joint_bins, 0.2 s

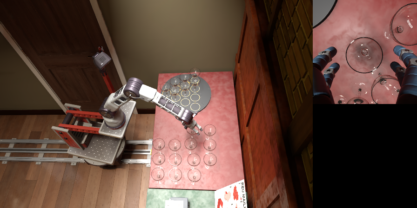R joints 3 35 93 19 49 9, 934 32 139, 10 24 -97, 92 -40 0, 110, tips 19 -62 147, 18 64 147, -18 63 147, -18 -64 147. Torso joints 312. Base. Camera 1168 -876 1852, -27 50 -82, 95 28 -13

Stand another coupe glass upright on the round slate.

128 132 130 130 122 126 186 128 134 128 128 122 128 128 123 128 128 134 128 128 128 128 128
